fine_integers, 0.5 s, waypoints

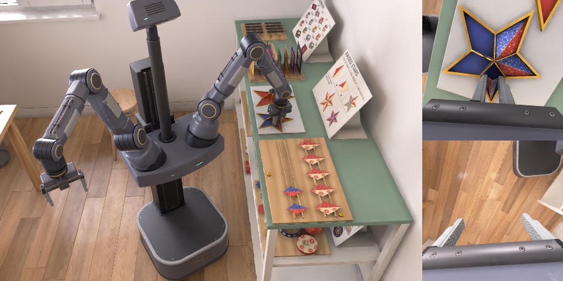R 283 -515 292, 0 0 -100, 0 100 0, 110. L 137 548 32, -10 3 -99, 22 98 1, 20. Base. Camera 1306 -501 1355, -64 36 -68, 51 86 -3
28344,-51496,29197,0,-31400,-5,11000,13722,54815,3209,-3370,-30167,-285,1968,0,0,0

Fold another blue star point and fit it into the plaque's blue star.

28332,-51539,29184,3,-31396,35,11000,13722,54815,3209,-3364,-30165,-265,4163,9,-19,-11
